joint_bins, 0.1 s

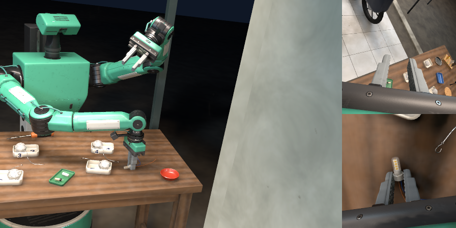R joints 83 -8 -76 54 -105 98 154, 669 131 14, 0 -1 -100, -100 7 0, 17. L joints 117 17 -77 49 -56 70 0, 751 14 482, 32 -78 -53, -73 -57 39, 30. Torso joints 460. Base. Camera 1777 -628 787, -72 60 -36, 59 79 15

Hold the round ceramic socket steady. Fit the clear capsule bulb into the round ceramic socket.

128 128 128 128 128 128 128 21 128 128 128 128 128 128 128 69 128 128 128 128
